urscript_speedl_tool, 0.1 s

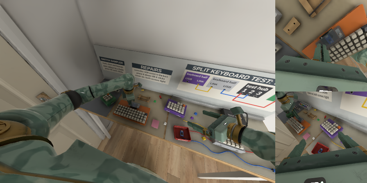R 301 424 213, -42 58 70, 86 0 51, 110. L -58 548 403, -1 100 0, 31 0 -95, 5. Base. Head 21 47. Camera 598, 0 73 68, 100 0 0

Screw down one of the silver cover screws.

speedl(in_tool([0.000, 0.000, 0.000, 0.00, 0.00, 0.00]), a=5) # right
rq_move(1) # right
speedl(in_tool([0.000, 0.000, 0.000, 0.02, -0.04, 0.39]), a=5) # left
rq_move(254) # left
set_base([0.000, 0.000, 0.00])
set_head([0.00, 0.00])
